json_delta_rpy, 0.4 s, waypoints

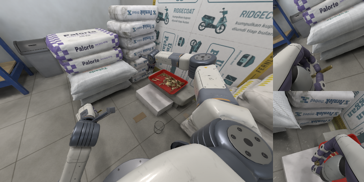R 689 -509 365, 1 19 -98, 75 -65 -12, 4, tips 14 37 124, 23 56 126, 6 56 126, -10 42 59, -22 40 54. L 471 -2 401, 37 -20 -91, -92 -18 -34, 0, tips 18 -34 107, 19 -50 108, 7 -45 63, -10 -43 56, -22 -41 51. Base. Head -32 44. Camera 120 -44 833, 61 -38 -69, -53 -85 0

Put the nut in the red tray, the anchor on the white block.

{"right": {"position": {"x": -85.2, "y": -144.5, "z": -30.1}, "rotation": {"roll": -10.5, "pitch": 0.1, "yaw": -2.1}, "grip": 0.00, "thumb": {"thumb_x": 0.2, "thumb_y": 6.8, "thumb_z": -1.9}, "index": {"index_x": -0.8, "index_y": -3.5, "index_z": -1.2}, "middle": {"middle_x": -0.2, "middle_y": -3.8, "middle_z": -1.5}, "ring": {"ring_x": -0.1, "ring_y": -0.1, "ring_z": 0.2}, "little": {"little_x": 0.2, "little_y": 0.0, "little_z": 0.0}}, "left": {"position": {"x": -0.1, "y": 0.1, "z": -0.1}, "thumb": {"thumb_x": 1.9, "thumb_y": -12.1, "thumb_z": -5.2}, "index": {"index_x": 3.1, "index_y": 13.7, "index_z": -11.9}, "middle": {"middle_x": 0.0, "middle_y": 0.1, "middle_z": -0.4}, "ring": {"ring_x": -0.2, "ring_y": -0.3, "ring_z": -0.2}, "little": {"little_x": 0.7, "little_y": 0.8, "little_z": 0.0}}}
